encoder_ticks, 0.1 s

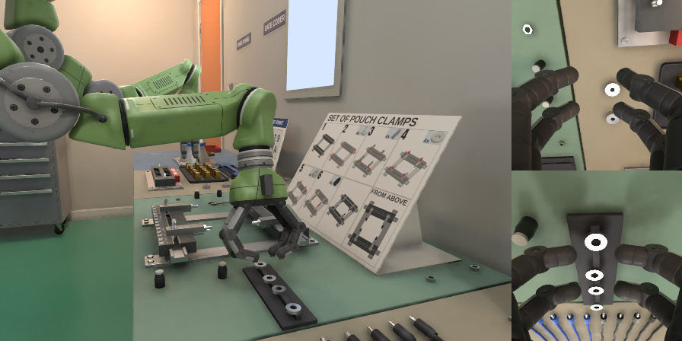R joints -7 -20 53 63 23 -121 46, 449 -229 32, 0 -31 -95, 100 0 0, 29, tips 18 -23 131, 18 22 130, -18 23 131, -18 -23 130. L joints 32 -10 53 70 119 149 -8, 428 413 128, 0 -1 -100, 9 100 0, 33, tips 18 25 147, 18 -24 147, -18 -24 146, -18 25 147. Torso joints 771. Base. Camera 261 -711 273, 33 93 -18, 94 -33 1
1968,1820,2652,2761,2315,673,2576,29,18,-23,131,18,22,130,-18,23,131,-18,-23,130,2412,1938,2652,2842,3403,3747,1954,33,18,25,147,18,-24,147,-18,-24,146,-18,25,147,771,0,0,2048

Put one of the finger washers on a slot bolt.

1964,1824,2631,2758,2292,706,2568,29,18,-23,131,18,22,130,-18,22,130,-18,-23,130,2412,1938,2652,2842,3403,3747,1954,34,18,25,147,18,-25,147,-18,-24,147,-18,24,147,771,0,0,2048
